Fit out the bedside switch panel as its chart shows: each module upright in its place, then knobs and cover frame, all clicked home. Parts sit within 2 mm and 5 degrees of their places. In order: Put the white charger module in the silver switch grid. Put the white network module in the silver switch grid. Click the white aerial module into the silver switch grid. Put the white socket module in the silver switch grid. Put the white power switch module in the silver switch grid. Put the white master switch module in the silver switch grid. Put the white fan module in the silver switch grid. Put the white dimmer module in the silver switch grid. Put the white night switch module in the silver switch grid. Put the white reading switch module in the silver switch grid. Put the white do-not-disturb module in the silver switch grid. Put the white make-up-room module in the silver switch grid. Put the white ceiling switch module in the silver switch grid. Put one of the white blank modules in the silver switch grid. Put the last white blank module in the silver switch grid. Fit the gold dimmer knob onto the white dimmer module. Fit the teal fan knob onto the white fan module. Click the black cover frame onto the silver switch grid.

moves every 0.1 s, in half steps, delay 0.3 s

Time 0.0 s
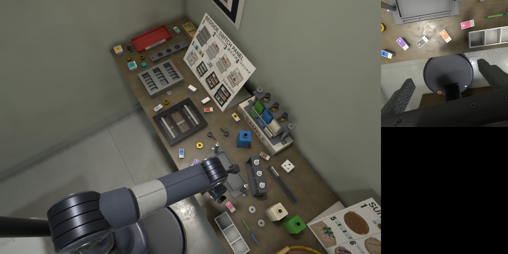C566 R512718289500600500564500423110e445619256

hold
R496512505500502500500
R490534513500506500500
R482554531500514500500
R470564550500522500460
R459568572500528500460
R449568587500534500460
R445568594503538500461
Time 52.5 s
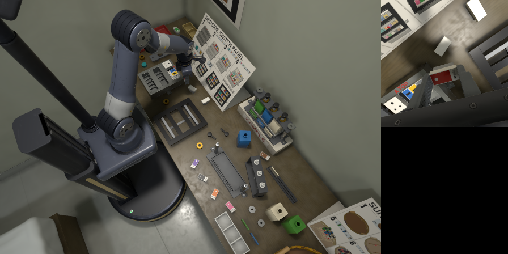C566 R487752438501600499507499400044e452631392

R446512562502580501500
R447510560500580500500
R452510554500570500500
R459510544503558500500
R474508528503540500500
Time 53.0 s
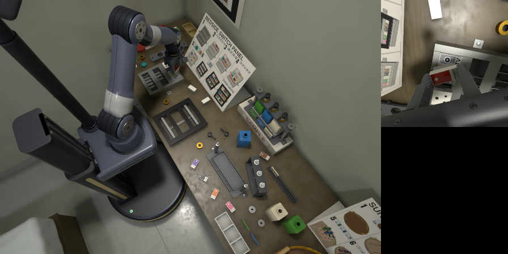C566 R472756455500600499437499423044e446636403

R486504515500524500500
R494502505500512500500
R496502502
hold
hold
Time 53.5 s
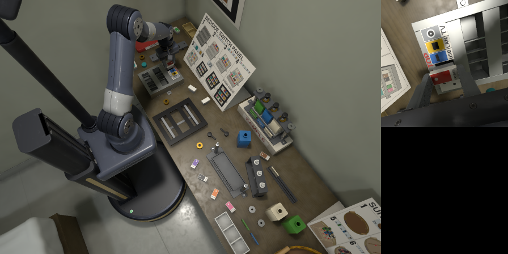C566 R465758463500600499415500448044e444638408

hold
hold
hold
R502496497
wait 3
R499512494500502500500
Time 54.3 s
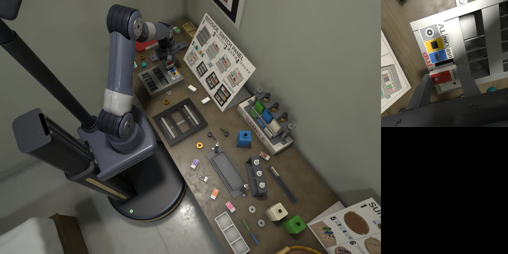C566 R465758463500600500415500448044e444638408

R500526493
R502536494
R501540496
R500538497
R500536497
R501518496
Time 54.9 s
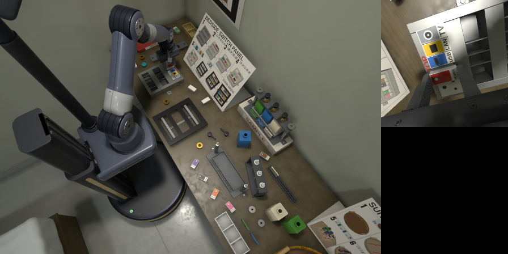C566 R465764462500600500414500449044e445642411

R501502496
hold
hold
R501502496500500500510
R501502496500500500509
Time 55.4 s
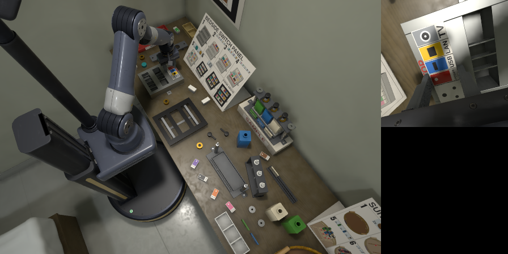C566 R465768462500600500414500449044e446643412

hold
hold
R500494497
R502474487
R508456473500498500500
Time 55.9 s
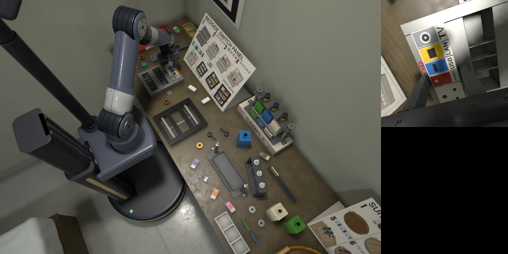C566 R466768462500600500414500449053e446643413

R516456452500496500500
R524466428500494500504
R531476406500492500500
R536482392500490500500
R537488388500490500500
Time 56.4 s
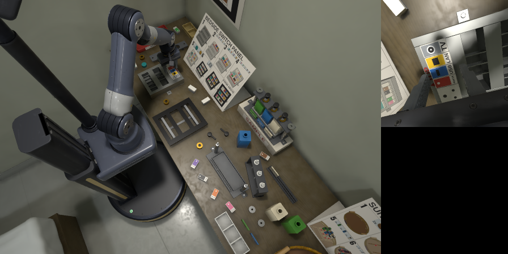C566 R469760452500600500416500446055e446635403

R538492386500490500500
R541496383498490499500
R539498384498490499500
R538500386498490499500
R537502388498490499500
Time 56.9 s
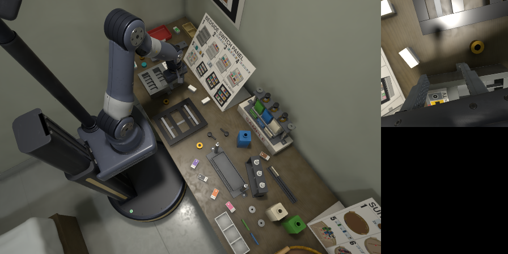C566 R478757425500600501420500439057e449628389

R537506388497490500500
R539506384497490500500
R541506386500490500500
R540508387500490500500
R540508387498490499500
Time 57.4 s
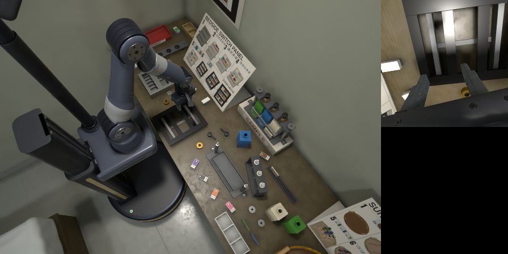C566 R489758391499600500427499431057e455624371

R539508384498490499500
R541510386498490499500
R542510384498490499500
R541510386498490499500
R542510384498490499500
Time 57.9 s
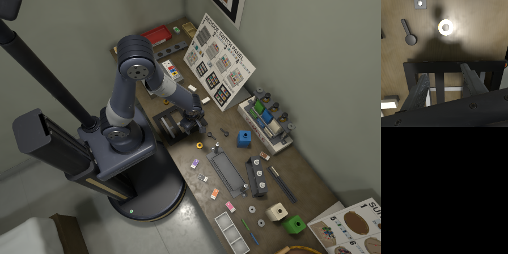C566 R498759364499600501433500426057e461624359

R541510386497490500500
R541508386497490500500
R541508386498490499500
R541510383498490499500
R541510386497490500500
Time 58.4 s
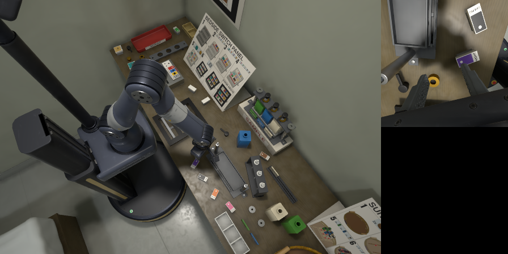C566 R509762333499600501441500420057e468629343

R540508387497490500500
R535506401498492499500
R530506420498494499500
R520504447498496499500
R510504470
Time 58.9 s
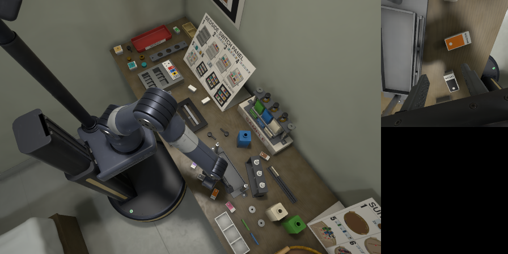C566 R520765300499600501449500414057e475638324

R505502486498498499500
R503500492
hold
hold
hold
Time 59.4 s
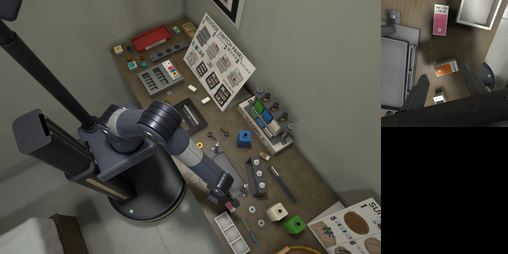C566 R523766291500600500451500413057e477641319

hold
hold
R499500504
R498500506
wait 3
R496512499
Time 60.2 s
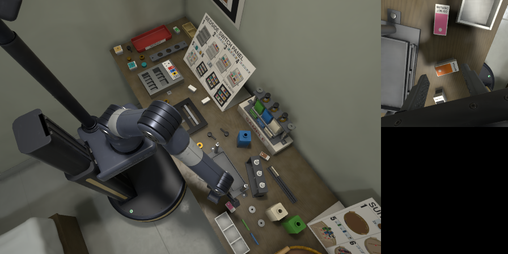C566 R523766292500600500451500413057e477641319

R494526498
R493536500
R494536501
R497526500500498500500
R500514500500498500460
R500506500500500500460
